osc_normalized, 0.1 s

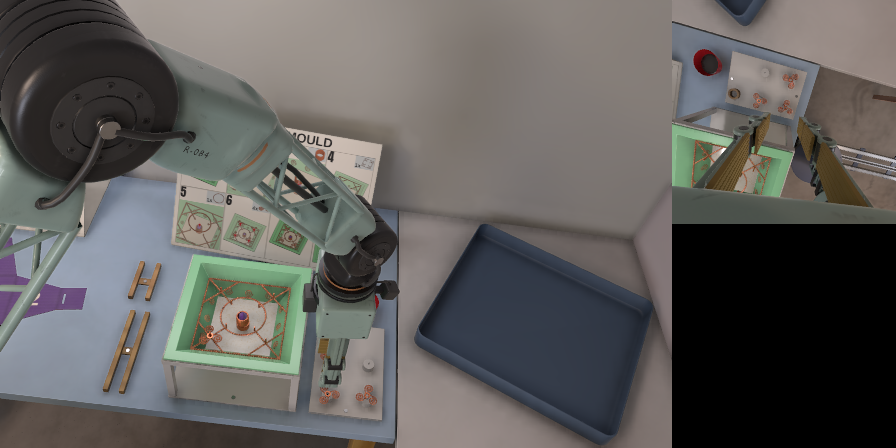R 476 -546 137, 0 2 -100, -99 -14 0, 56. Camera -108 -509 1126, 68 -2 -73, 9 -99 10

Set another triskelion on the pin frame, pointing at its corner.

[-0.003, -0.002, -0.103, 0.000, 0.003, -0.053, 0.37]
